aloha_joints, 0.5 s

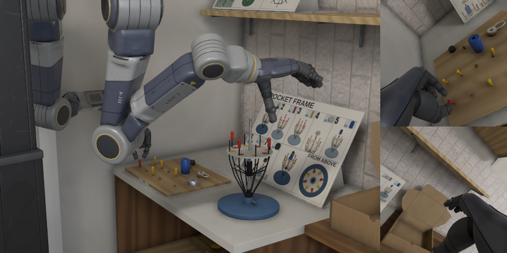R joints -74 15 135 137 45 -78 -46, 380 -359 377, 57 -10 -82, 81 -13 58, 96, tips 15 -12 123, 21 106 124, 4 106 125, -13 107 122, -28 104 102. L joints 56 14 -28 71 31 -54 -43, 476 389 57, 0 0 -100, -100 5 0, 7, tips 15 -31 124, 15 -62 126, 6 -44 74, -10 -40 66, -21 -39 60. Torso joints 715. Base. Camera -487 -1110 597, 60 76 -24, 78 -62 0
[0.985, 0.242, -0.481, 1.236, 0.538, -0.938, -0.746, 0.07, 0.015, -0.031, 0.124, 0.015, -0.062, 0.126, 0.006, -0.044, 0.074, -0.010, -0.040, 0.066, -0.021, -0.039, 0.060, -1.287, 0.253, 2.356, 2.393, 0.784, -1.368, -0.798, 1.00, 0.015, -0.012, 0.123, 0.021, 0.106, 0.124, 0.004, 0.106, 0.125, -0.013, 0.107, 0.122, -0.028, 0.104, 0.102, 0.715, 0.000, 0.000, 0.000]

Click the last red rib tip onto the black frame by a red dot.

[0.978, 0.244, -0.478, 1.167, 0.564, -0.878, -0.786, 0.00, 0.015, -0.038, 0.124, 0.017, -0.053, 0.126, 0.006, -0.044, 0.074, -0.010, -0.040, 0.066, -0.021, -0.039, 0.060, -1.287, 0.253, 2.356, 2.393, 0.784, -1.368, -0.798, 1.00, 0.015, -0.012, 0.123, 0.021, 0.106, 0.124, 0.004, 0.106, 0.125, -0.013, 0.107, 0.122, -0.028, 0.104, 0.102, 0.715, 0.000, 0.000, 0.000]
